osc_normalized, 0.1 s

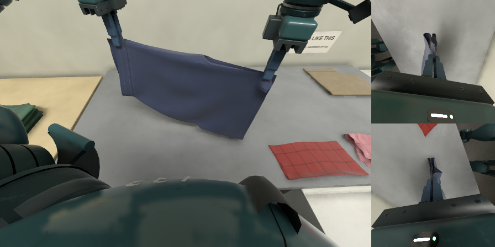R 480 -17 1138, 0 0 -100, -99 -11 0, 3. L 426 401 1167, 3 1 -100, 99 12 3, 5. Base. Head 25 50. Camera 99 32 1330, 58 27 -77, 42 -91 0

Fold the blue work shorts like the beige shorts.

[0.058, 0.002, 0.000, 0.006, -0.001, 0.069, 0.90, -0.055, -0.020, 0.001, -0.010, 0.005, 0.064, 1.00, 0.000, 0.000, 0.000, 0.000, 0.000]
